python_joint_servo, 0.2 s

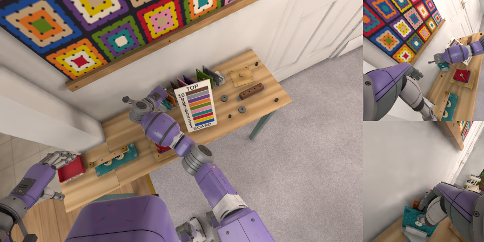R joints 83 -1 -34 53 -18 -87 97, 721 -133 114, 37 2 -93, 37 -92 13, 11, tips 15 34 124, 24 60 126, 6 60 126, -10 40 66. L joints 107 60 -34 123 -92 94 -159, 441 198 406, 17 0 -98, -81 58 -14, 96, tips 15 12 123, 21 -106 124, 4 -106 125, -13 -107 122. Torso joints 426. Base. Camera 229 -174 926, 37 -1 -93, -42 -89 -16
right.servo_j([1.448, -0.021, -0.596, 0.924, -0.315, -1.525, 1.701])
right.gripper.move(0.011)
right.move_thumb(0.015, 0.034, 0.124)
right.move_index(0.024, 0.060, 0.126)
right.move_middle(0.006, 0.060, 0.126)
right.move_ring(-0.010, 0.040, 0.066)
left.servo_j([1.866, 1.054, -0.597, 2.144, -1.602, 1.633, -2.767])
left.gripper.move(0.096)
left.move_thumb(0.015, 0.012, 0.123)
left.move_index(0.021, -0.106, 0.124)
left.move_middle(0.004, -0.106, 0.125)
left.move_ring(-0.013, -0.107, 0.122)
torso.move(0.426)
base.move(0.000, 0.000, 0.000)

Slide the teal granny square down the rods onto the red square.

right.servo_j([1.441, -0.023, -0.597, 0.912, -0.318, -1.511, 1.709])
